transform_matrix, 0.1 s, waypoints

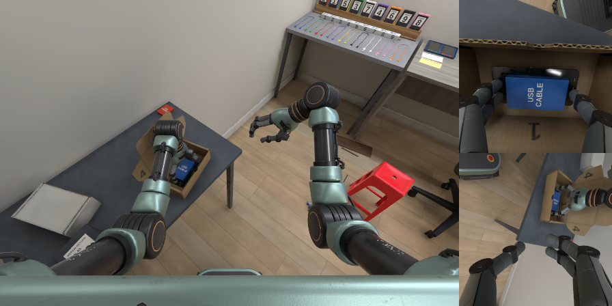R 567 -103 995, 12 59 -79, 16 78 61, 32, tips 0 -25 145, 12 24 146, -12 23 147. L 548 191 808, 0 -1 -100, -90 44 0, 107, tips 0 64 145, 12 -60 147, -12 -60 147. Base. Head 0 55. Camera 126 0 1523, 57 0 -82, 0 -100 0
right matrix: -0.980 0.161 0.120 0.567 0.201 0.778 0.595 -0.103 0.002 0.607 -0.795 0.995; gripper: 0.032; thumb: 0.000 -0.025 0.145; index: 0.012 0.024 0.146; middle: -0.012 0.023 0.147
left matrix: -0.438 -0.899 -0.001 0.548 -0.899 0.438 -0.006 0.191 0.006 -0.002 -1.000 0.808; gripper: 0.107; thumb: 0.000 0.064 0.145; index: 0.012 -0.060 0.147; middle: -0.012 -0.060 0.147
base: 0.000 0.000 0.000
head: -0.001 0.960

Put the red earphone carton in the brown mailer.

right matrix: -0.980 0.161 0.121 0.567 0.201 0.779 0.594 -0.103 0.001 0.607 -0.795 0.994; thumb: 0.000 -0.024 0.145; middle: -0.012 0.024 0.147
left matrix: -0.438 -0.899 -0.001 0.549 -0.899 0.438 -0.006 0.190 0.006 -0.001 -1.000 0.809; gripper: 0.116; thumb: 0.000 0.068 0.145; index: 0.012 -0.065 0.147; middle: -0.012 -0.065 0.147
head: 0.011 0.961
